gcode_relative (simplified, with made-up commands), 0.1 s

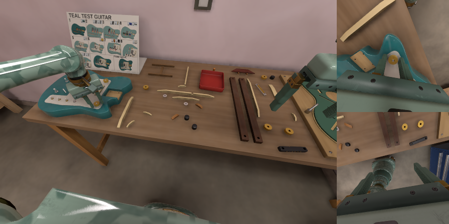R 393 -265 1120, 0 0 -100, 0 -100 0, 110. L 475 397 923, 0 0 -100, -72 69 0, 32. Base. Head 10 52. Camera 143 13 1360, 61 11 -79, 17 -98 0

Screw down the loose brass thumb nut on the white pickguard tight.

T2 G91 G1 X0.0 Y0.0 Z0.0 A0.0 B0.0 C12.3 S31.8
